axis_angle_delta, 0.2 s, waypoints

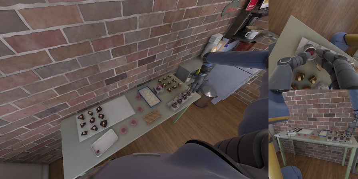R 659 -760 106, -18 19 -97, -71 65 26, 15, tips 0 -20 177, 15 17 178, -15 18 178. Base. Camera 133 -26 881, 64 -12 -76, -19 -98 -1

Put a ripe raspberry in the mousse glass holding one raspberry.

position: 0.0 -0.1 0.9; rotation: 0.03 -0.24 0.97 4.1; gripper: 1.4; thumb: 0.0 0.0 0.0; index: 0.0 -0.1 0.0; middle: 0.0 0.0 0.0
base: 0.0 0.0 0.0
